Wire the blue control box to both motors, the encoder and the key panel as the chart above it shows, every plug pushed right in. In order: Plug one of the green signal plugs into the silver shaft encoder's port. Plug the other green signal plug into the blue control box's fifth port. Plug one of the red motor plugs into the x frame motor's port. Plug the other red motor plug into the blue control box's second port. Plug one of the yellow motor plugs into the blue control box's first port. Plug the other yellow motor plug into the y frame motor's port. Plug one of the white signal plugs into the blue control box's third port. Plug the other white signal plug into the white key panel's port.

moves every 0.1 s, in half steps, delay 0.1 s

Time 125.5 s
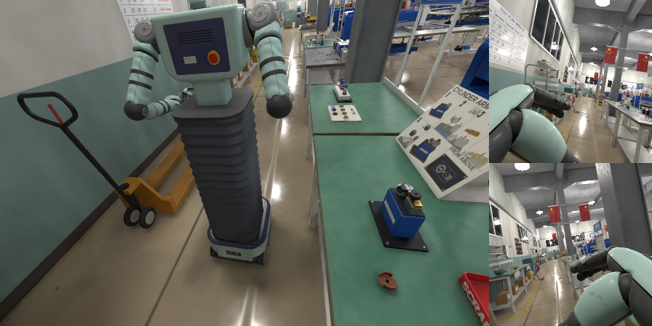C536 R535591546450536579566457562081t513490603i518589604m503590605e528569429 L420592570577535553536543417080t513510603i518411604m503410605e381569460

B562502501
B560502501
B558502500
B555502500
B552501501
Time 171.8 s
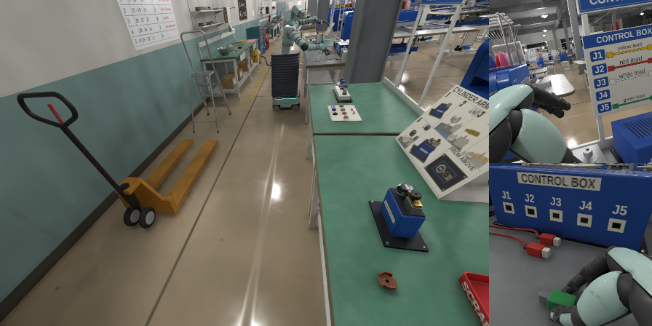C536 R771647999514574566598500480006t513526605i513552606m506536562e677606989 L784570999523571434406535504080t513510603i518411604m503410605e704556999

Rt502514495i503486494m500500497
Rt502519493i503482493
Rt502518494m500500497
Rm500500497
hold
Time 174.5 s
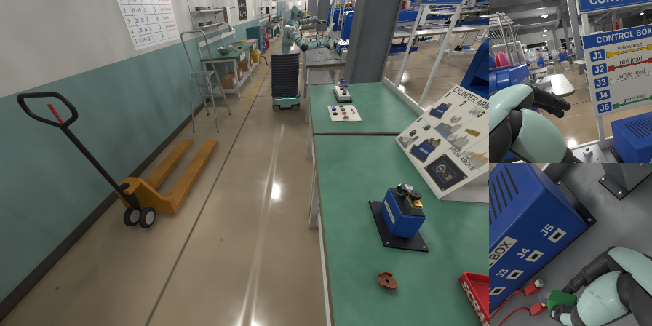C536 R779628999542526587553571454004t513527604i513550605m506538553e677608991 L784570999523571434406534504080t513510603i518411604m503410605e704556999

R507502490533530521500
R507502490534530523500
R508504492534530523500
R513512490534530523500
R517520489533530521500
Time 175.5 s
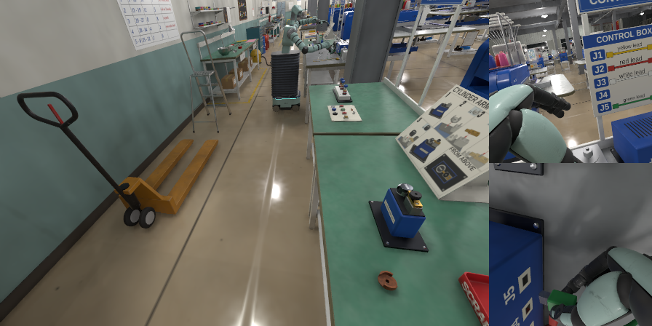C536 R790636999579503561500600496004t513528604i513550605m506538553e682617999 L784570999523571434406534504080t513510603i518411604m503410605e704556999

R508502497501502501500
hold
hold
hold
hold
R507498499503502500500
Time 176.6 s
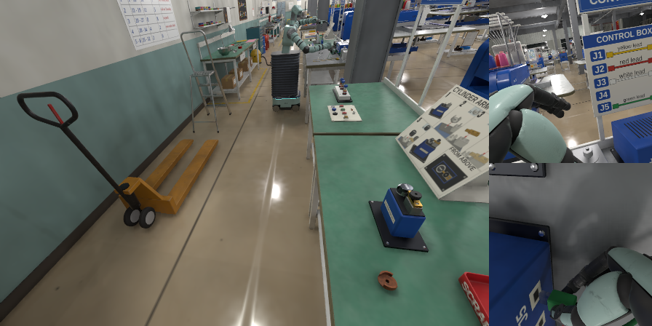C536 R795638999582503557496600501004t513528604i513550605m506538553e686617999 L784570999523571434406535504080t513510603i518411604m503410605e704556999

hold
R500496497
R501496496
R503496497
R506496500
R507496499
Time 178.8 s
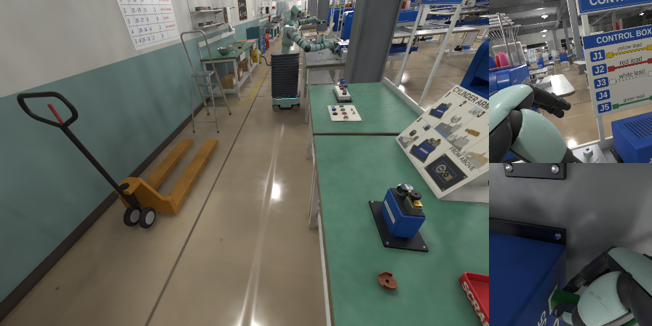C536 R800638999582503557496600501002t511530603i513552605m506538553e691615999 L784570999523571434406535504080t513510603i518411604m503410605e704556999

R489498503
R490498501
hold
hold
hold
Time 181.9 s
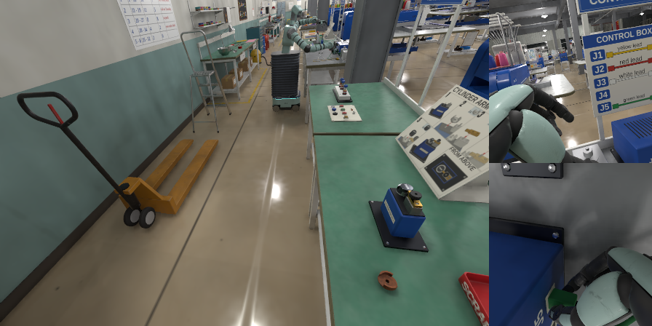C536 R799638999582503557496600501007t513526604i513554606m506538553e690615999 L784570999523571434406534504034t513492604i513428605m505463562e704556999

Ri500502500m499499507 Lt500492500i500505500
Rm499499506 Lt500498500i500506500
Ri500499500m500500502 Lt500497500
Rm500500502 Lt500499500
Ri500499500m500500502 Lt501488498i501512497m500500499
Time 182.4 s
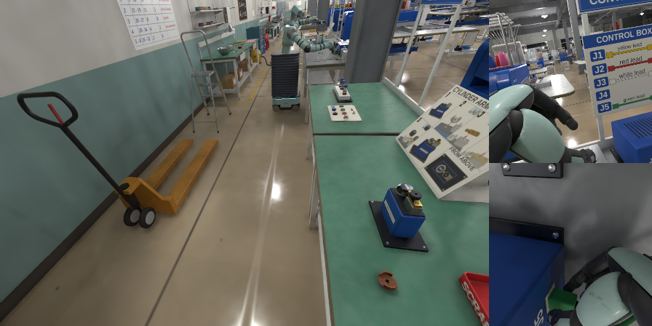C536 R799638999582503557496600501012t513522604i513558605m505536560e690615999 L784570999523571434406535504016t513481605i513442606m505463562e704556999

Rt500498500i500501500 Lt500498500i500501500m499500500
R493498493t500497500i500503500 Li499499500m500500501
R483498480m500501501 Lm500500501
R475492472
R470484470499498499500
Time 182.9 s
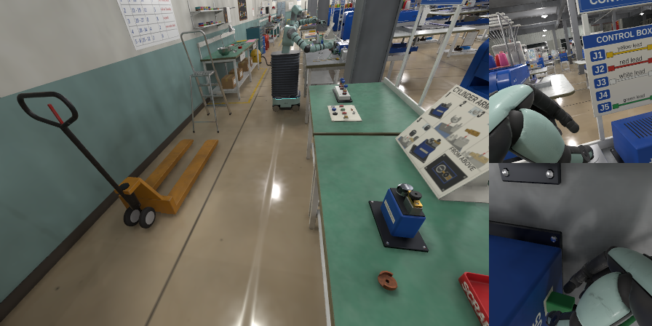C536 R798638999582503557496600501015t513520604i513559605m505536562e688615999 L784570999523571434406534504011t513477605i513445605m505463563e704556999

R459468473496496496500 L499502493
R445446476492492494500 L500508486500500503500
R431428473486486491500 L503522469501502504500
R419418462482482490500 L507538448501504507500
R419424453479478487500 L510552428500506508500
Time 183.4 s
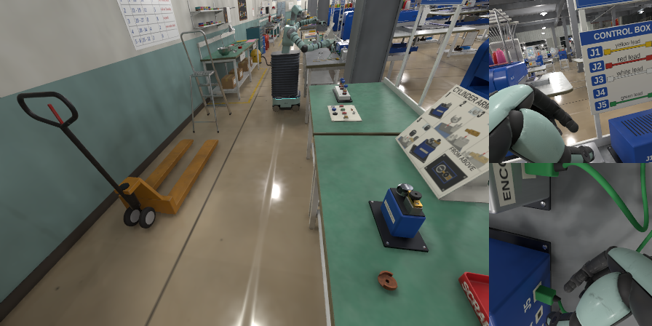C536 R785627999579503561501600494017t513519604i513560605m505537562e677611992 L785573999521572434406533505012t513478605i513444605m505463563e708560999

R428436448477476486500e439460459 L511562415500506511500
R435446446477476486500 L513566411500504511500
R438450446476476484500 L513566411500504511500
R438448446475476486500 L513566411500506511500
R436448445476476487500 L511566412501506513500
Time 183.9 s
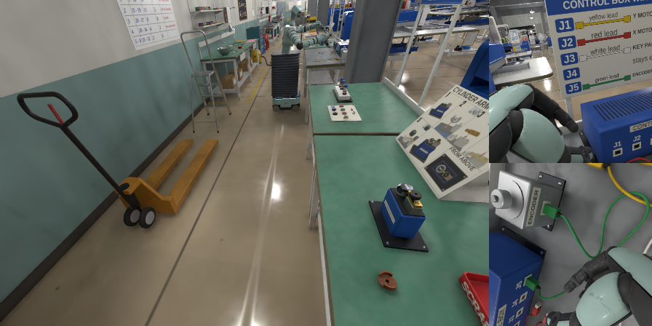C536 R766611999566509574516595474017t513519604i513560605m505537562e659599980 L788590999510574433403522510012t513478605i513444605m505463563e728578999

R436450445477476486500 L513566414501506513500
R439450445476476484500 L514566412501506510500
R443452449477478486500 L514570412501504510500
R448456456480480489500e466476497 L516576414500504511500
R459466467484484490500e479484499 L514582415500504511500
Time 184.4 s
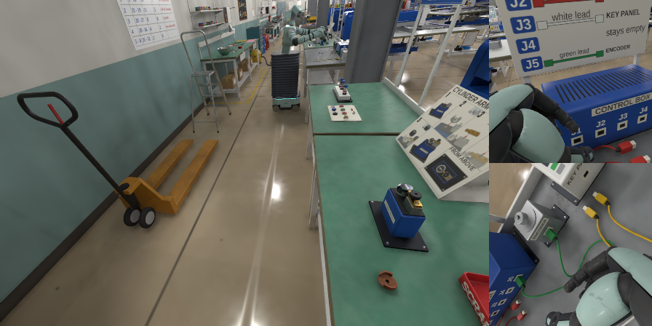C536 R749599995552520583535584459017t513519604i513560605m505537562e645586976 L792610999497575434402511517012t513478605i513444605m505463563e740590999

R475478480490490493500 L513588419500504511500
R487486490494496497500 L513582434500504508500
L511568452500502506500
L506548472499500504500
R496496504 L501526490
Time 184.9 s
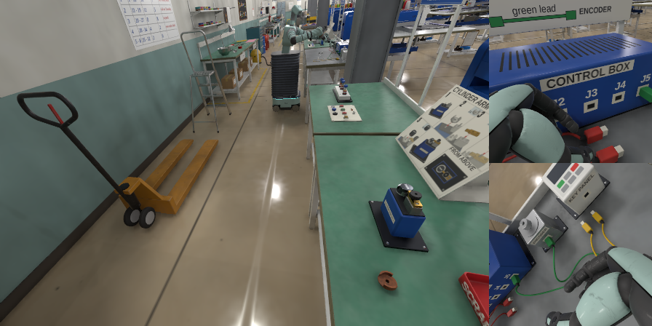C536 R743594989546525585542578454017t513519604i513560605m505537562e641583976 L795632999486575435402501522012t513478605i513444605m505463563e743600999

L500508503
L499500504
L500498503
hold
hold
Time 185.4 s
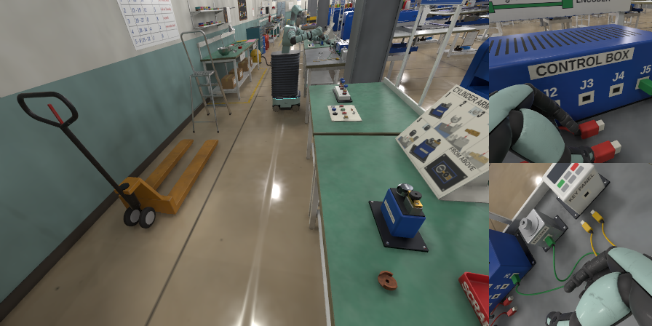C536 R743594990546525585542578455017t513519604i513560605m505537562e640583976 L796636999486574434402500521012t513478605i513444605m505463563e742602999

hold
hold
L494494506
R496496504
hold
hold
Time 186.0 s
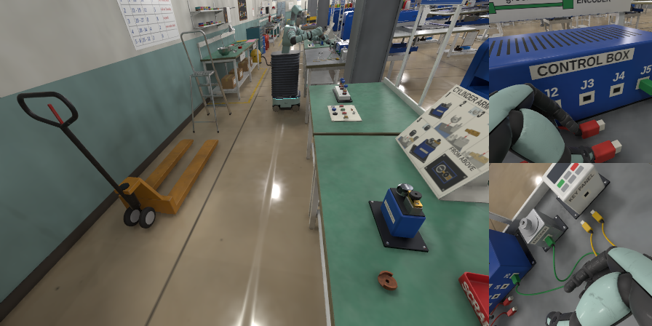C536 R743594990546525585542578455017t513519604i513560605m505537562e640583976 L795635999486574434402500521012t513478605i513444605m505463563e742602999

L497500497
L496504490
L494510480
L494516472
L494524472
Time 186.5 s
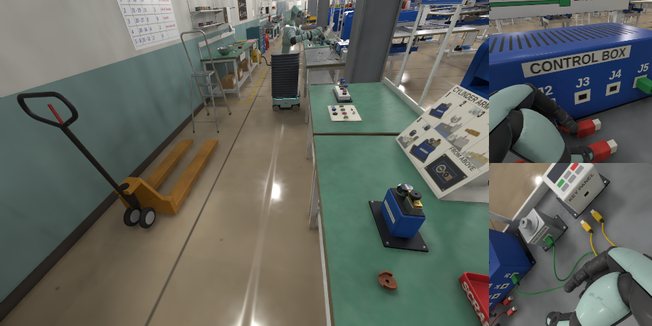C536 R743594990546525585542578455017t513519604i513560605m505537562e640583976 L795637999486574434402500521012t513478605i513444605m505463563e742603999

L496528479501500501500
L496528490
L496526499
L497520503
L499510501
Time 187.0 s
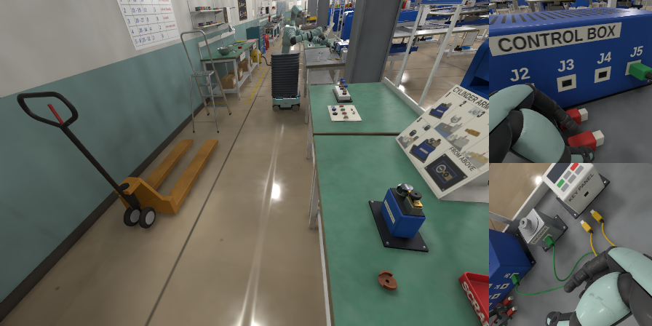C536 R743594990546525585542578455017t513519604i513560605m505537562e640583976 L794645999485574435402499521012t513478605i513444605m505463563e741606999

L499502501
hold
Lt500496500i500503500
Lt500494500i501505500
hold
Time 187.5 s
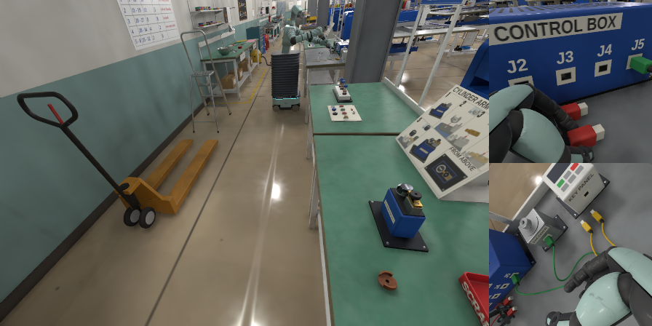C536 R743594990546525585542578455017t513519604i513560605m505537562e640583976 L794647999485574435402499521011t513478605i513444605m505463563e740607999

Lt500495500i501505500
Lt500497499i500503499
Lt501491497i501509497m500500498
Lt501485494i502515494m500500497
Lt501483494i502516494
Lt501483494i503517494m500500497
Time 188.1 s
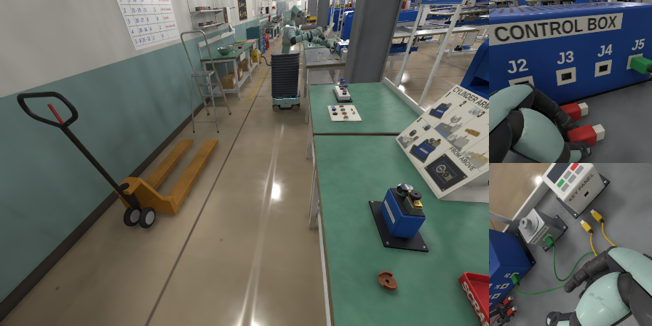C536 R743594990546525585542578455017t513519604i513560605m505537562e640583976 L794647999485574435402499521004t513473604i513449605m505463562e740607999

Lm500500497
hold
Lm500500497
hold
hold
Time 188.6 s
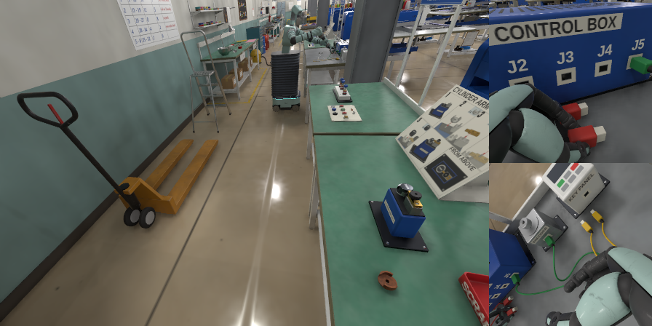C536 R743594990546525585542578455017t513519604i513560605m505537562e640583976 L794647999485574435402499521003t512472604i515449605m505463557e740607999

L497484503t503483494i501516493m500500498
L493468504
L483444511499500501500e506490520
L472426520496496504500t504483494m500499498e507486535
L463426540493490510500e503486554
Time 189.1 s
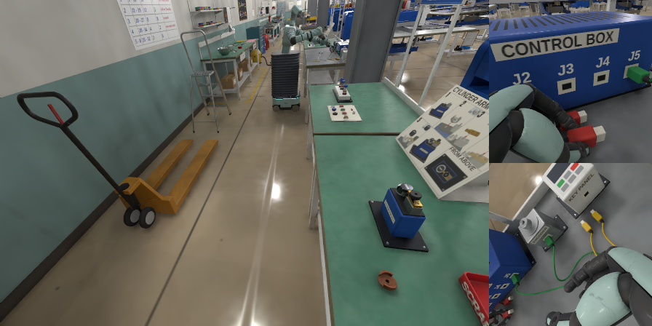C536 R743594990546524585542578455017t513519604i513560605m505537562e640583976 L793641999485574435402499521003t512472604i514449605m505463555e741605999

L463438559489484520500
L479460578483478528500
L496484589479472533500
L513498592477470537500
L523502591477470537500
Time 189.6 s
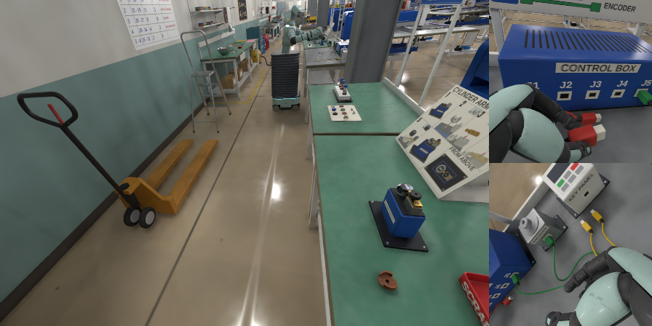C536 R743594990546524585542578455017t513519604i513560605m505537562e640583976 L787627999485562423402482504004t513472604i514450605m505462553e738605999

R499496501 L524502589477470537500
L524502589479470535500
L524502589479468535500e467514544
L524502589479468535500e467516538
L524502589477470534500e470510538
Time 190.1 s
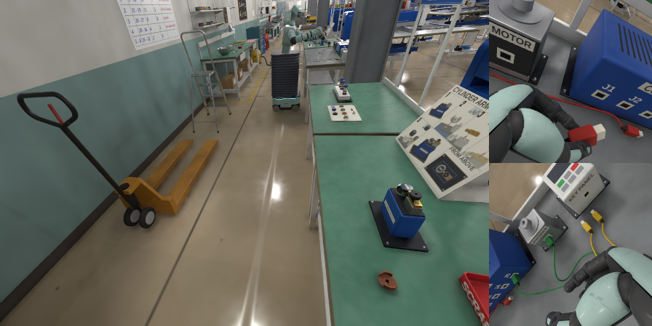C536 R743594990546524585542578455017t513519604i513560605m505537562e640583976 L794628999492540409416448484004t514472604i514450605m505462553e730608999

L523502588477470534500
L525502588479468535500
L524502586479468535500
L521502586479470535500
L521502586479470535500
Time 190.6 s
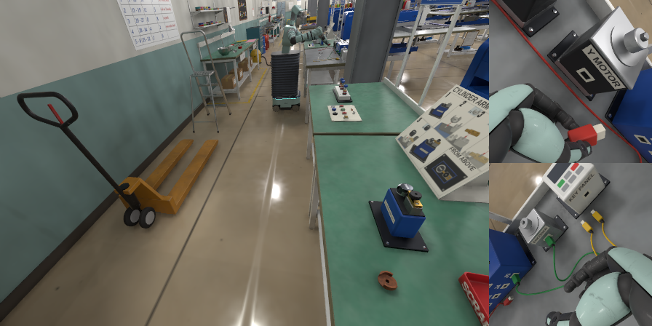C536 R743594990546525585542578455017t513519604i513560605m505537562e640583976 L801628999511520403444420477004t514472604i514450605m505462553e722609999

L523502585477468534500
L525506585477468534500e489502508
L528512585479470535500e496502501
L532520581479470535500
L538524575479470533500
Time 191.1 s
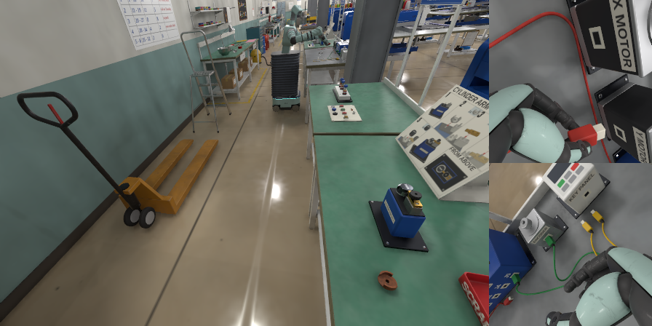C536 R743594990546525585542578455017t513519604i513560605m505537562e640583976 L809630999535507406481403485004t514473604i514450605m505462553e718609999

L540526565483472528500
L537524548487480521500
L530518530491486514500
L518510513497492508500
L510502504
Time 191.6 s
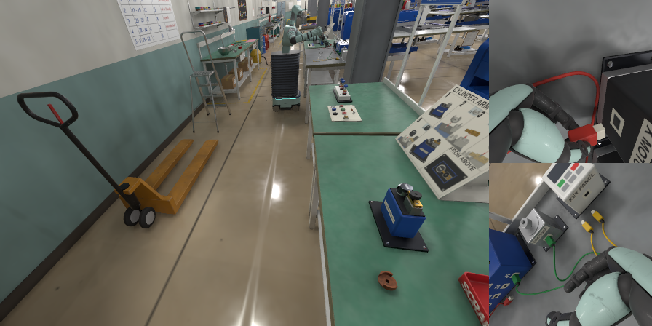C536 R743594990546525585542578454017t513519604i513560605m505537562e640583976 L820637999553503415506400500004t514473604i514450605m505462553e723607999

L504498501
hold
hold
hold
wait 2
L497496497
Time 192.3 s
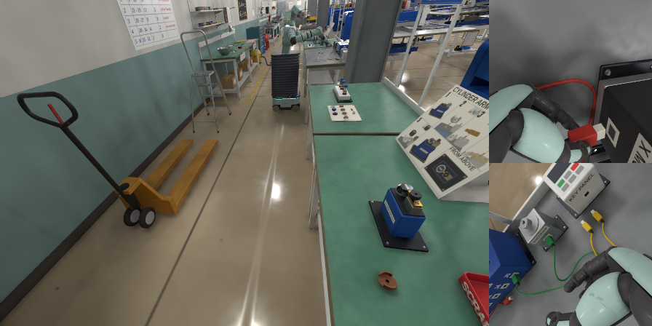C536 R743594990546525585542578454017t513519604i513560605m505537562e640583976 L821638999554504416508400500004t514473604i514450605m505462553e725607999

hold
L497498500
hold
hold
L504496499497506494500
L508496497496512487500
